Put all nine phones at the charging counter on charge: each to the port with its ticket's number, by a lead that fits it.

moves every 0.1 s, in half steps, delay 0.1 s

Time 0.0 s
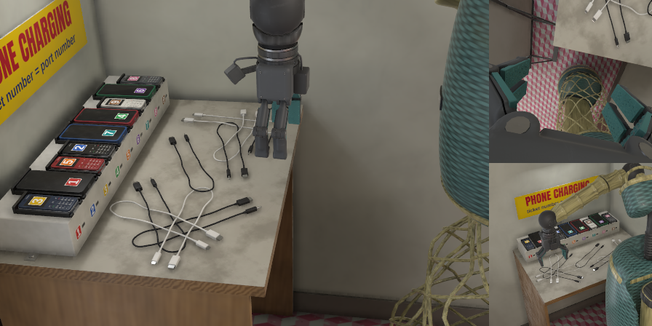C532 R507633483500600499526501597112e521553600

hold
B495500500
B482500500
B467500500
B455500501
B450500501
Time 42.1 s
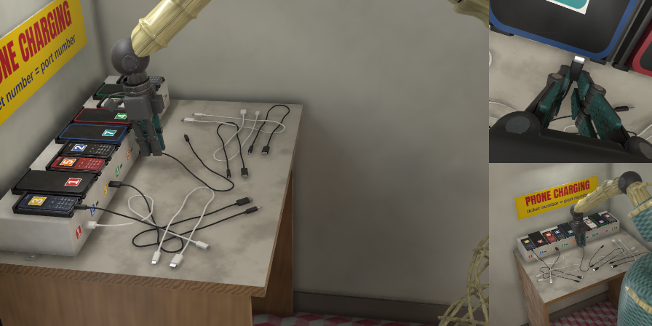C532 R434689577510599498518500598015e525561592

R500498500
R494494499
R490492497
R489494499502500499500
R490498500
R490498500
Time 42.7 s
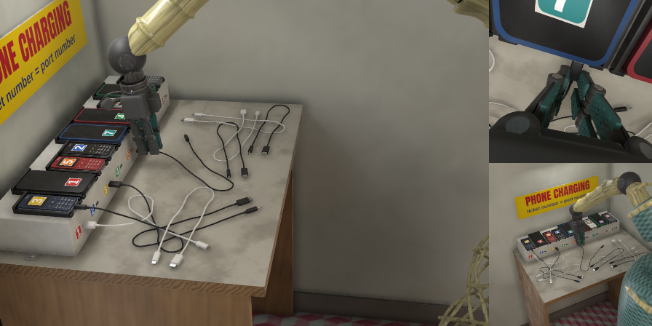C532 R432688577511599498518500598015e524563591

R490498500
R487500503
R482500504500500503500
R480500503501500504500
R475500504502500506500
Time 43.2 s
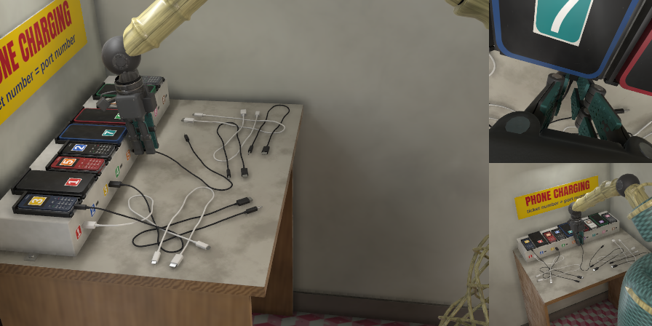C532 R430688578511599498518500598015e523565590

hold
hold
R491500502
R498500501500500503500
R500498500
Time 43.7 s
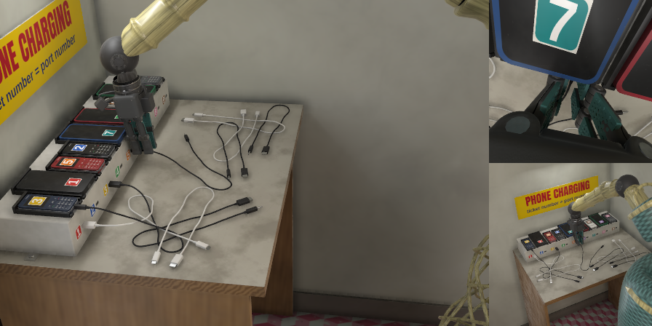C532 R429688578511599498518500598015e523565590

hold
hold
R499498498501500502515
hold
hold
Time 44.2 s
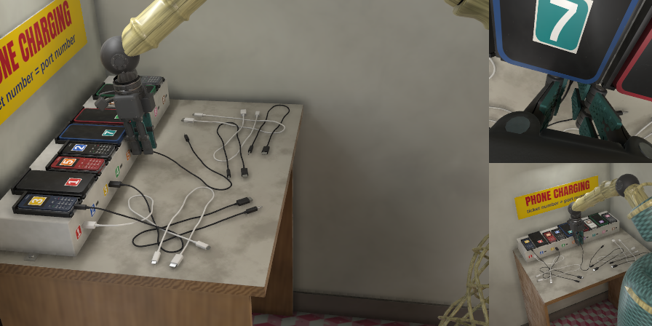C532 R429688578510599499518499598025e523565590

R502500499
R506490501
R512474503
R521468511500506500500
R530474522500516500500
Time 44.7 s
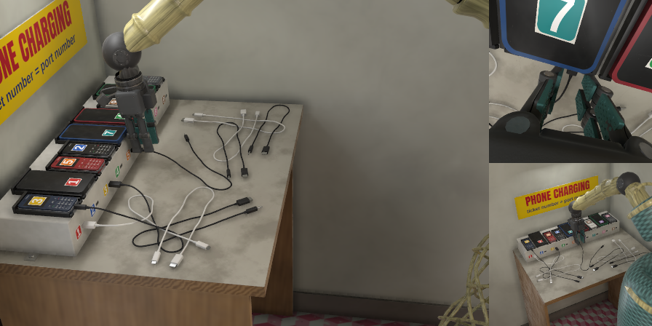C532 R431684579510600499520499598030e525560591

R537488532502534499500
R542498544503556500500
R544504547503570500500e521468517
R545506548503574500500
R544508547502574499500
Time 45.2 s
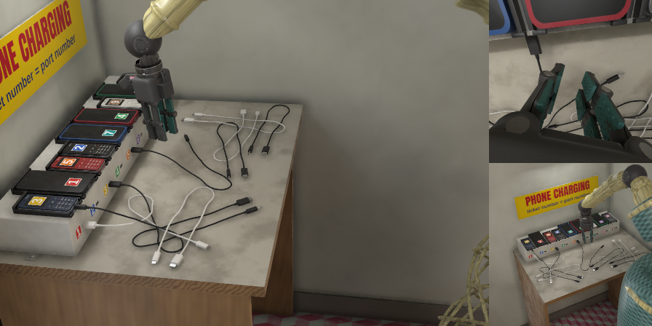C532 R442684590508600496566498575030e531551595

R544510547500572500500
R541512546500564500500
R539518543498552501500
R532522534498536501500
R519528521498516501500
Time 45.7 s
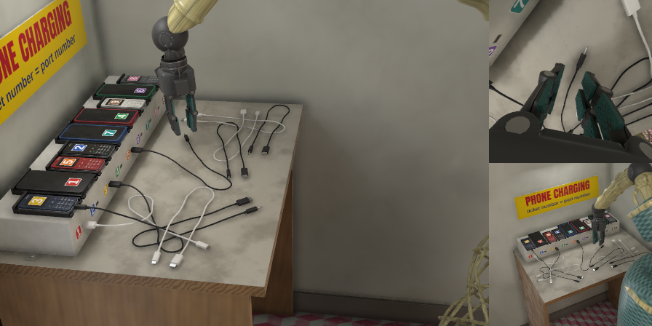C532 R453689602504599491595499531030e535546599

R508526507
hold
hold
hold
hold
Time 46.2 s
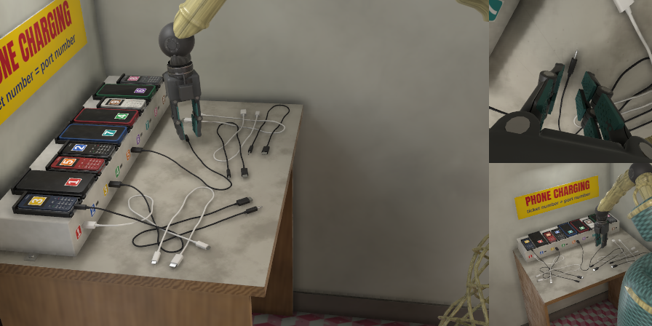C532 R454692603504599490596499529030e534547600

R500500500498500501500
R500502500498500501491
R500514497
R498526494e490518503
R496528495e491520505
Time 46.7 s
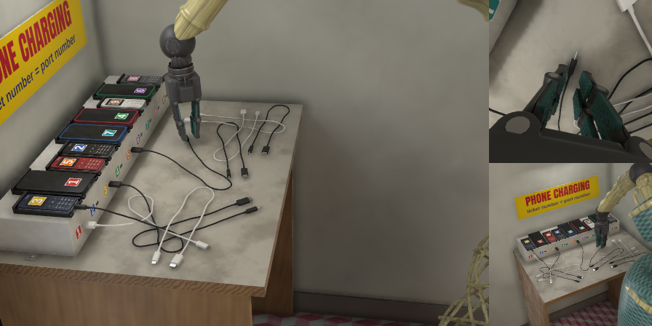C532 R454695602503599490596500529021e533549601

R499522498
R502512499
hold
R502504499500500500500
hold
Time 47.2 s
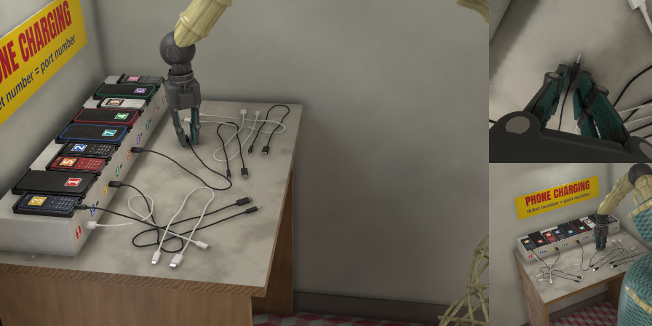C532 R453697602503599490596500529021e533551601

R502504499500500500490
R502504499500500500490
R502504499499500498490
R500502500499500498489
hold
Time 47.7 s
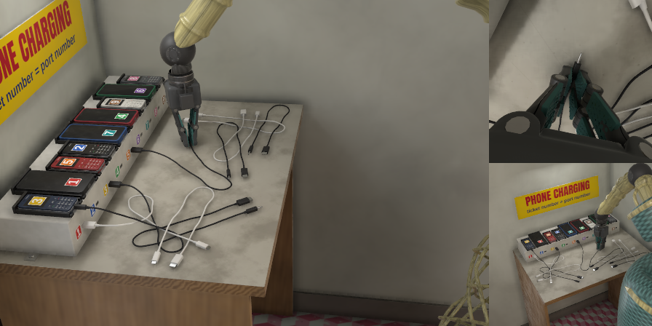C532 R453698602503599490596500529009e532551600

hold
R500498500
R500480500
R502460499
R501450494500498500500
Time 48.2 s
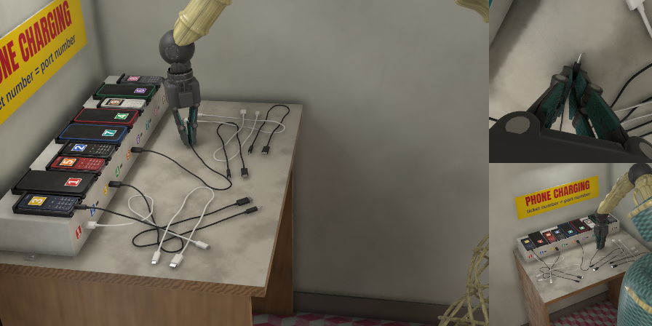C532 R453694602503599490596500529008e534549600

R499456488500494500500
R489466470501486502500
R483476450500478503500
R475480426498462501500
R469480405498450501500e487508474
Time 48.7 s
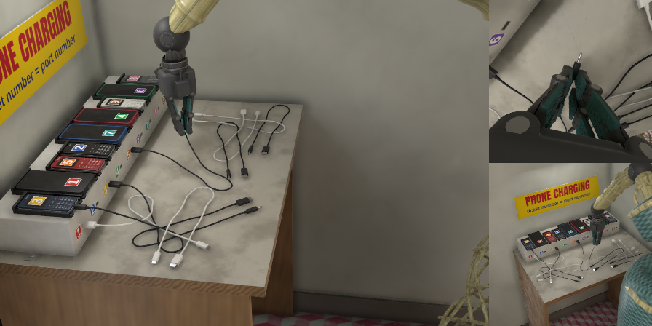C532 R450685592504599490588502547008e535545596

R468482398500444503500e483510468
R467482396500442503500e483512465
R467482396498442501500
R467482396498442501500
R468484398500444500500
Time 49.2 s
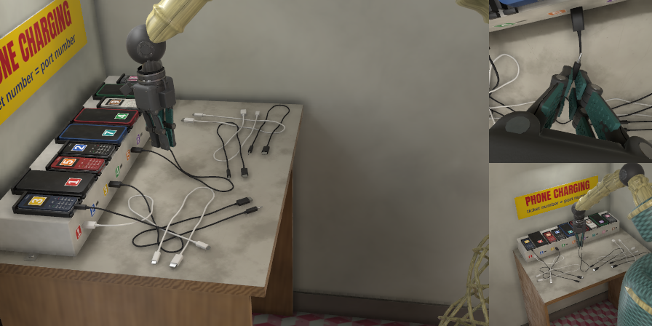C532 R442681567507599492556503583008e531547588

R467484399501446502500
R467484406500456500500
R470484417500468500500
R472490435502484499500
R473492453502494499500
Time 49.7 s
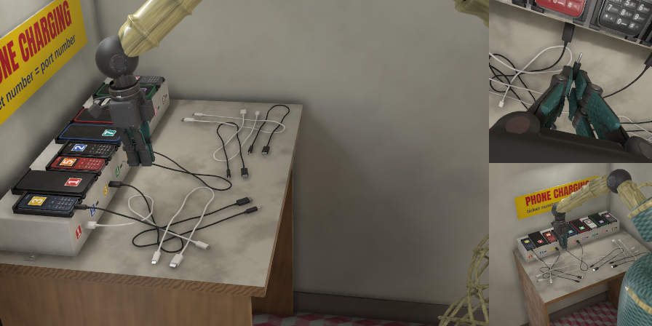C532 R433676542509600496519502598008e525553574

R472496474502498499500
R473498491502500499500
R483498501
hold
hold
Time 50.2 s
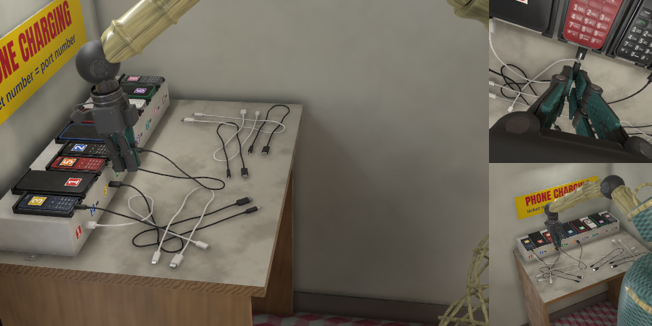C532 R427676538511599498518500598008e522560567

R502498499
hold
hold
R495498497
R492498493e494510499
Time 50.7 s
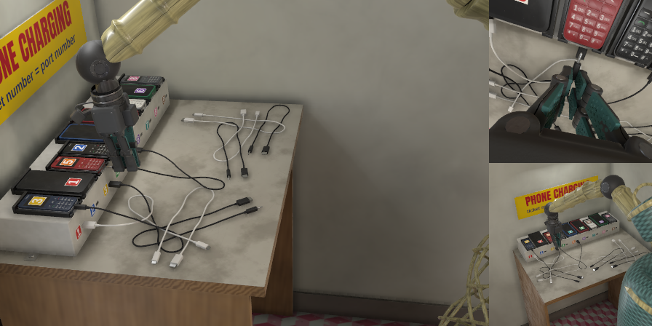C532 R426676537510599498518500598008e521560567

R491498495e494510499
R492500499e497508500
R491500502e496508498
R491500502e496510498
R488500501e496510498
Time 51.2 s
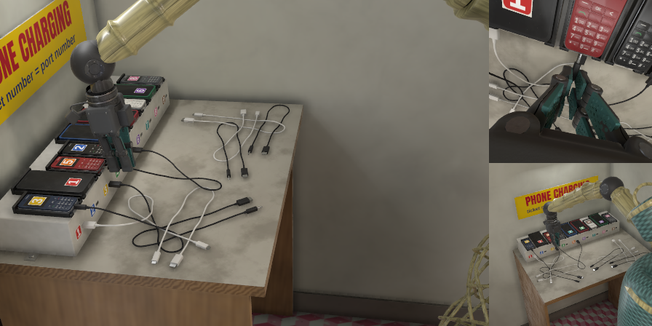C532 R424675537511599498518500598008e520562567

R488500501e496512498
R486500501e496512495
R486500501501500502500e495512497
R486500501
R484500502501500504500
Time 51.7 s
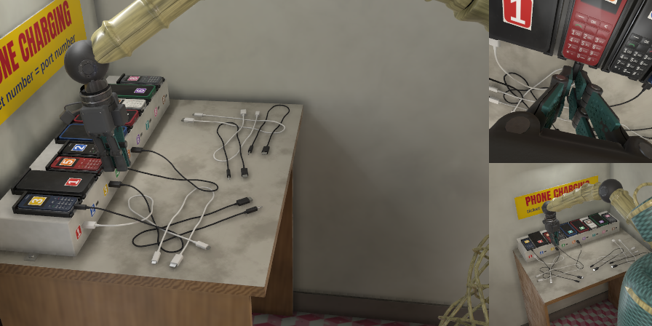C532 R421675538511599498518500598008e519566566

hold
hold
R494500502500500503500
R500500500
R500500500500500500500
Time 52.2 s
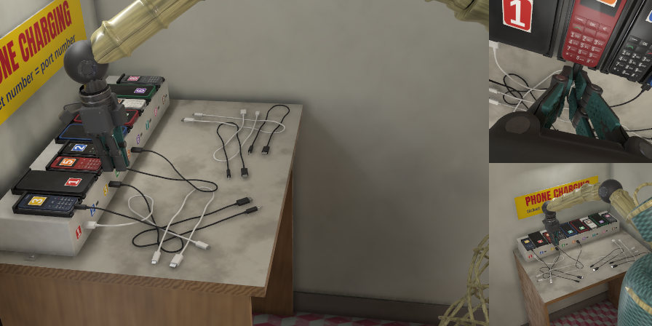C532 R421676538510600498518500598008e519565566

hold
hold
R500500500500500500522
hold
hold
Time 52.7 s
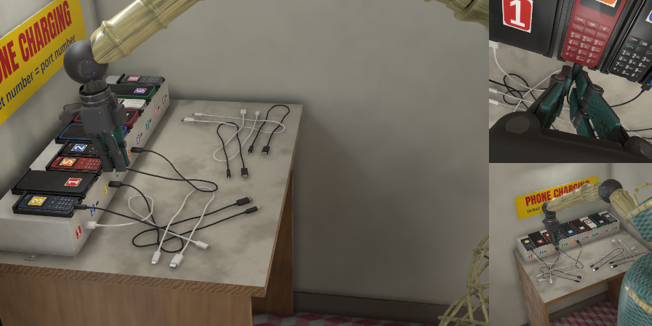C532 R421676538510599498518500598029e519565566

hold
R502496499
R507484499
R514470505
R521470517
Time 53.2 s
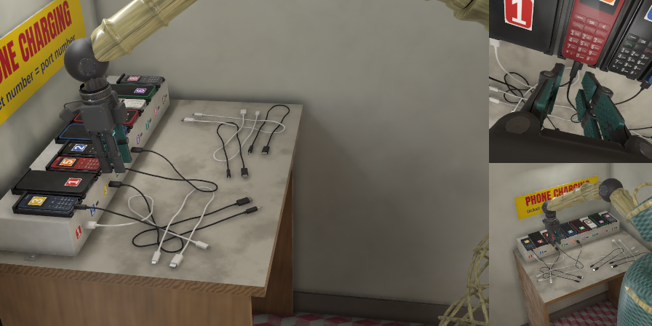C532 R421674538510599498518500598030e520564566

R528480529500502500500
R536494543500506500500
R542500556500512500500
R550508570502520499500
R556512581503528500500
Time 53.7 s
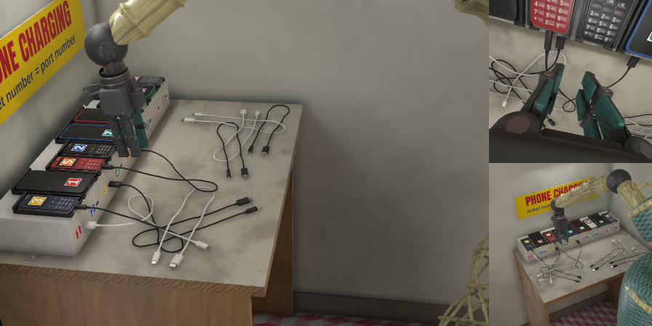C532 R432671551510599498527500596030e526551576

R559514586503536500500
R559512586502542499500e530464548
R558512584503542498500e529470546
R557514585503542498500
R558514584502542499500
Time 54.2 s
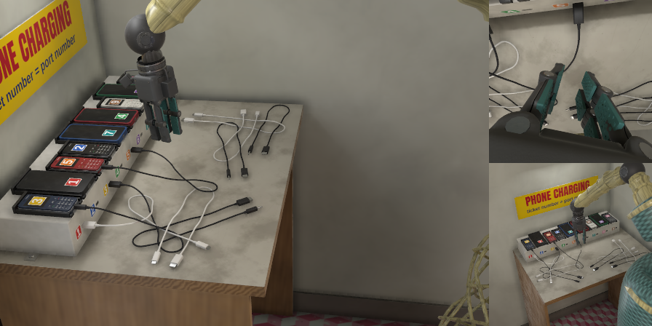C532 R448675574509599496560498580030e535541589

R558514584503542500500
R559514586503542500500
R558512584502542499500
R558514584500542500500
R559514586500544500500
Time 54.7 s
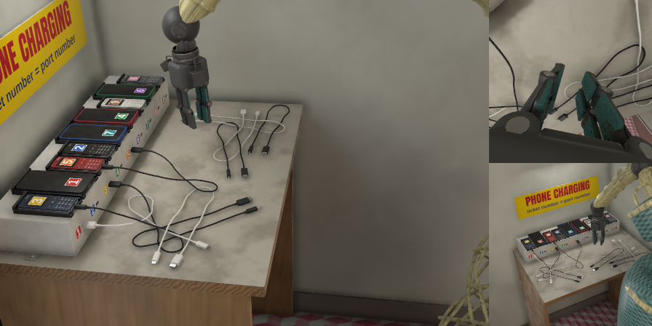C532 R464680597507600493587497549030e543535599

R559514586501542502500e529484541
R558514584501542502500e529488541
R560514583500540500500e528490539
R559514581500536500500e526492540
R554514579500530500500e528496542
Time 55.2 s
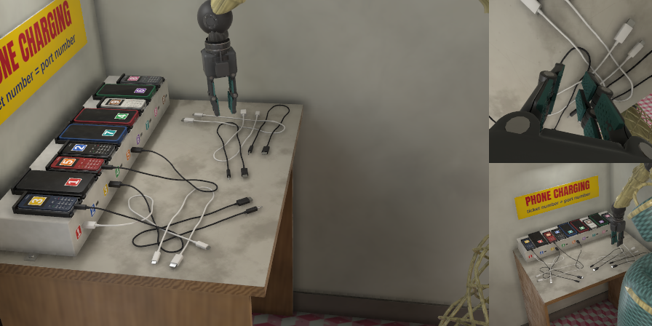C532 R480684620503600491599498513030e551531611

R551516572500520500500e526502543
R541518559501512502500
R530520545500506503500
R518526526498502501500
R509528511
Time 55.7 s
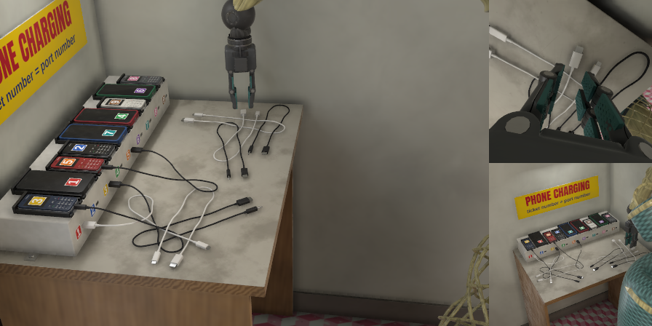C532 R490690635500599489600500502030e556534622

R502518503
hold
hold
hold
hold
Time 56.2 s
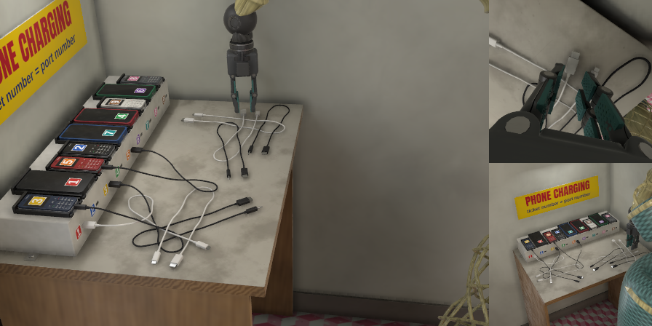C532 R490692635501599490600500502030e555535622

hold
R498514497
R496526495498502501500
R496530498
R497522500
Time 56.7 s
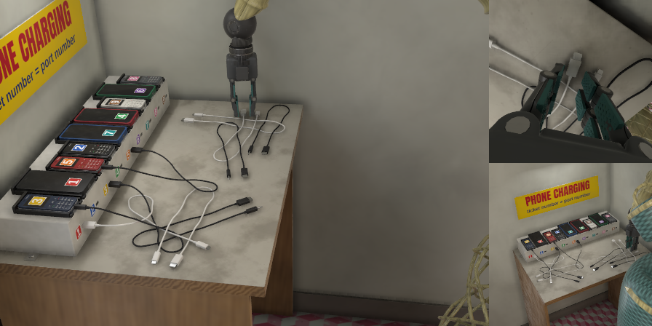C532 R489697635500599489600500501030e553539623

R499510498
R500504497501500502497
hold
hold
hold
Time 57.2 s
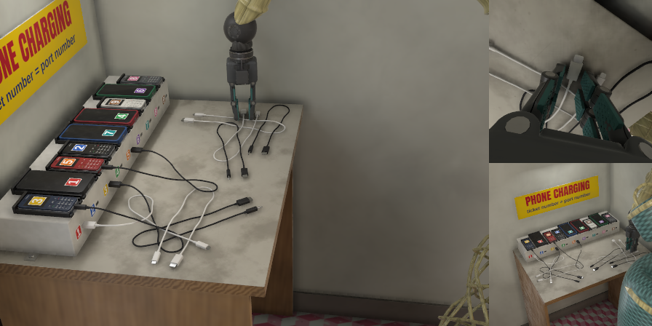C532 R489698635500599490600500501027e552539623

hold
R499504498500500500473
hold
hold
hold
R500494500
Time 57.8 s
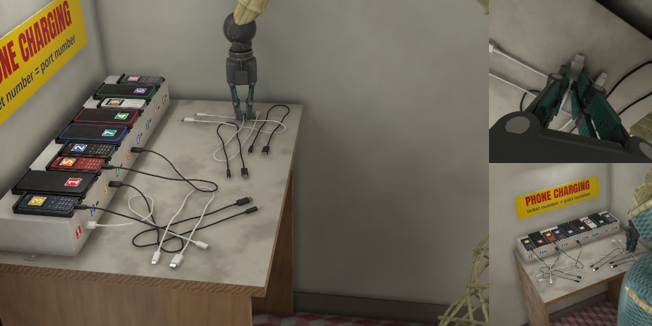C532 R489698635500599490600500501015e552539623

R500480500
R491470495500496500500
R475470484500490500500
R459480476500476500500
R445488472500454503500e491516507
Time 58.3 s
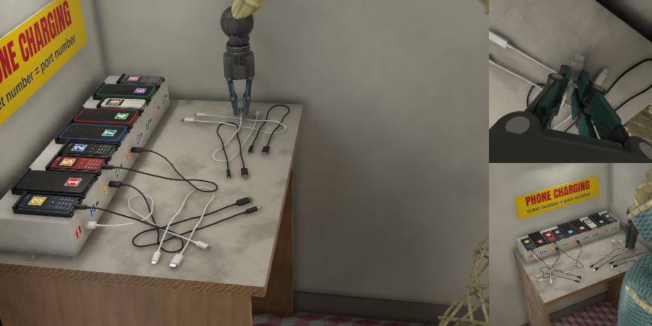C532 R486693634500599489600500505015e553537621

R440492468500440503500e490524516
R441494467500434503500e487530515
R443494469500432503500e483532511
R441494467500430503500
R443494469500430503500
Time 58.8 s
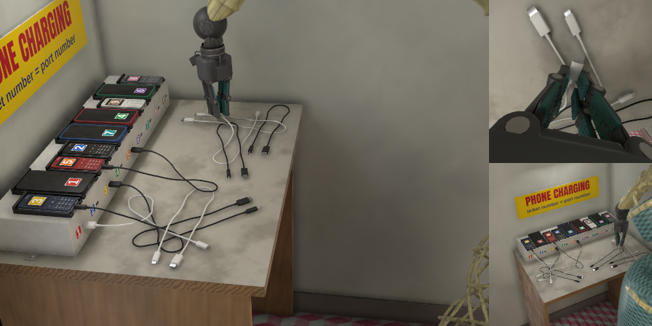C532 R471691626504599490583502555015e549544623

R443496469500432503500
R440494468501434502500
R438494467503434500500
R437494468502446499500
R441494473502468499500e466538479
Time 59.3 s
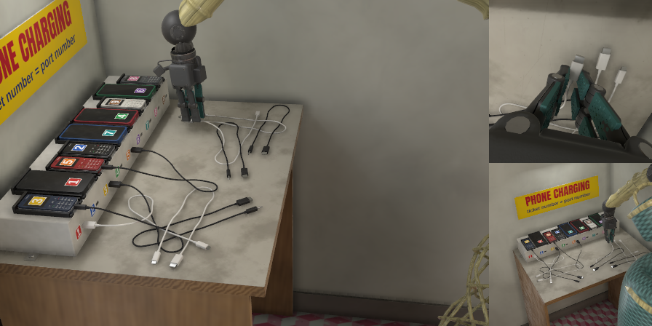C532 R453689617508600495528502596015e539555620

R448496482502486499500e470534478
R457498493503494498500e474528477
R470498498
hold
hold
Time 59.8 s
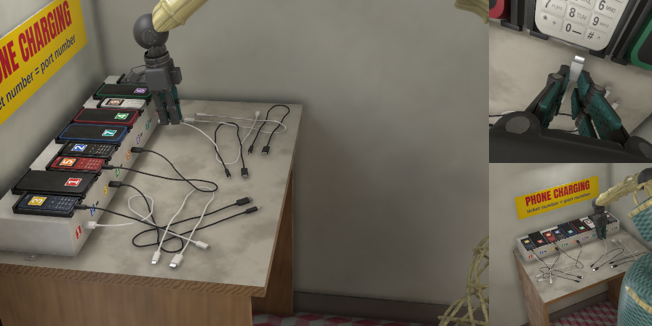C532 R441689614511599498517500598015e534562616

hold
hold
hold
hold
R502496499
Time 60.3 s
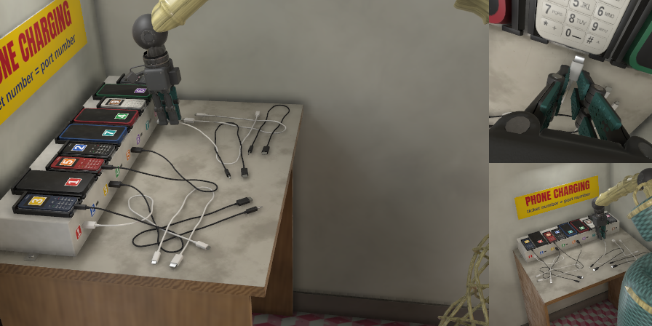C532 R441689614510599498518500598015e534562616

hold
hold
hold
R494500499
R489500499
R487500500
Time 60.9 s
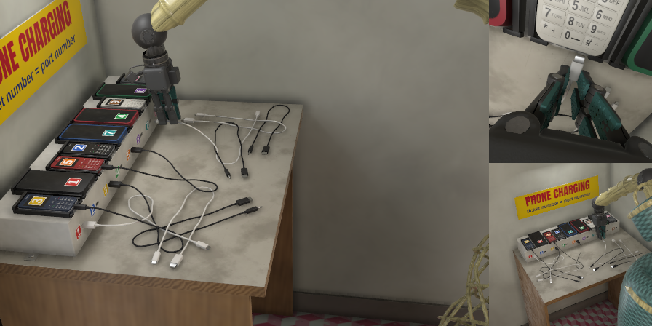C532 R440688614510599498518500598015e533562616

R489500499
R490500500
R490498500
R488498501
R484500502501500502500
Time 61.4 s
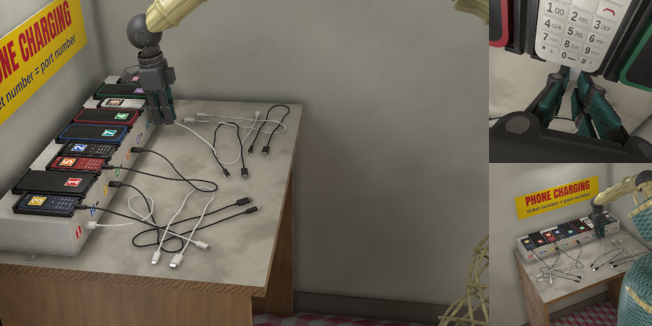C532 R438688615511599498518500598015e532565614

R477500503
R475500504502500506500
R477500503
R484500502
R493500501501500504500
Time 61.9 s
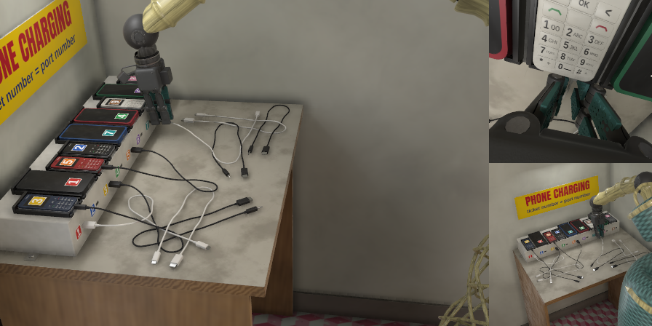C532 R436689615511599498518500598015e530567613

R500498500500500503500
R502498499
hold
hold
R500498497500500500515
hold
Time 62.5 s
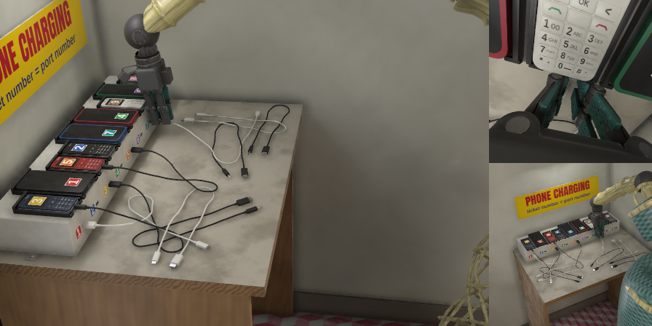C532 R436689615510599498518500598015e531566614

hold
hold
R505490496
R511476494
R519468485500496500500
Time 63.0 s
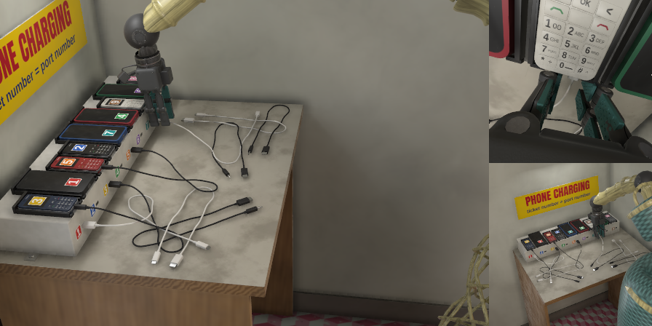C532 R436687615510599498518500598030e532563614

R526470475500490500500
R534482463500476500500
R538492455497456500500e521474514
R540498454494440499500
R537502456494432499500
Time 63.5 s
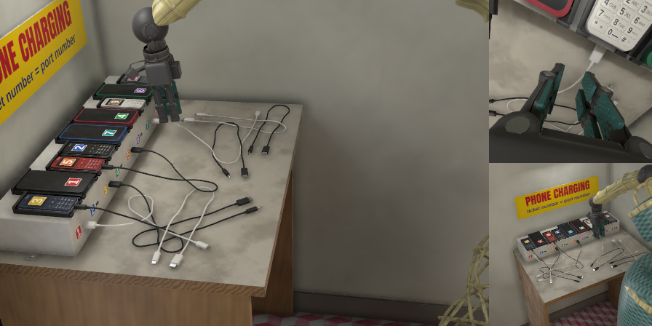C532 R445682606510600499493502600030e537555616

R535502457497430500500
R534504456497430500500
R534504456497430500500e512496519
R534502458497432500500e513498520
R534504458497430500500e512496516
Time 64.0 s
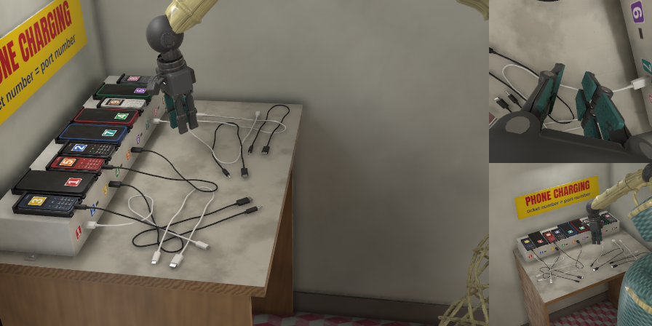C532 R454683594509600503433504574030e541553620

R535504457498430501500e510496513
R534502456498430501500
R535502457500432500500
R534504458500432500500
R532504457501430502500e507498509
